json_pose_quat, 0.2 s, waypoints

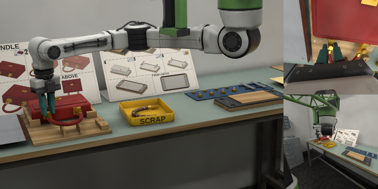R 737 521 59, 0 0 -100, 13 -99 0, 20. Base. Camera -758 1048 563, 82 -50 -28, -53 -85 -4
{"arm": {"position": [0.737, 0.521, 0.059], "rotation": [0.001, -0.998, -0.063, 0.000], "gripper": 0.020}, "base": [0.000, 0.000, 0.000]}

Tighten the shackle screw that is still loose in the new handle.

{"arm": {"position": [0.737, 0.521, 0.056], "rotation": [0.001, -0.987, -0.161, 0.000]}}
